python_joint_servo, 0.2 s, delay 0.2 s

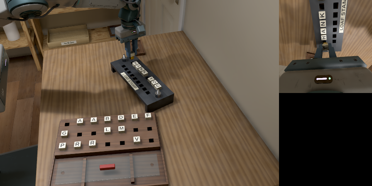R joints -147 -62 -123 76 -52 69 102, 678 -38 101, -1 0 -100, -97 -25 1, 19. Torso joints 558. Camera 448 -897 697, 21 70 -68, 95 -31 -2
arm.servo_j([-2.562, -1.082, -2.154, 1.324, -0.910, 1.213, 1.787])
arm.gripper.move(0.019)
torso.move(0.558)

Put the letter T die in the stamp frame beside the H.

arm.servo_j([-2.570, -1.103, -2.137, 1.314, -0.936, 1.217, 1.833])
arm.gripper.move(0.009)
